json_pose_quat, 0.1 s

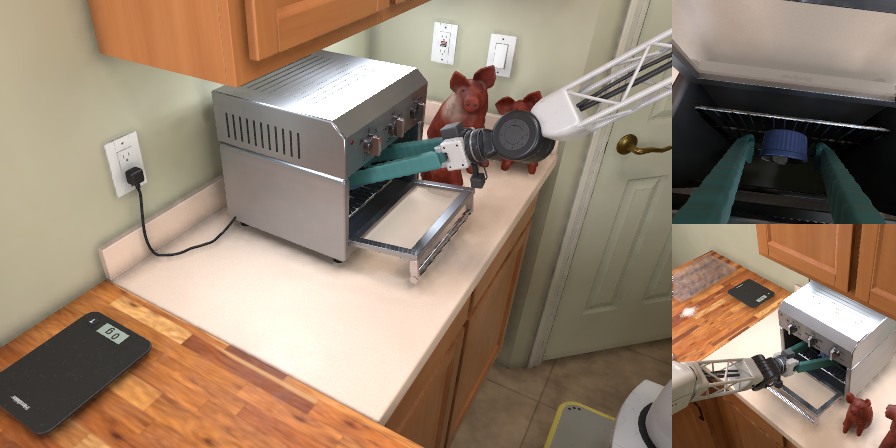R 893 83 1043, 91 0 -42, 0 100 0, 116. Camera 316 1033 1641, 45 -70 -56, -84 -54 0
{"arm": {"position": [0.893, 0.083, 1.043], "rotation": [0.538, -0.001, 0.843, -0.001], "gripper": 0.116}}

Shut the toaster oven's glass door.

{"arm": {"position": [0.867, 0.084, 1.046], "rotation": [0.538, 0.003, 0.843, -0.003]}}
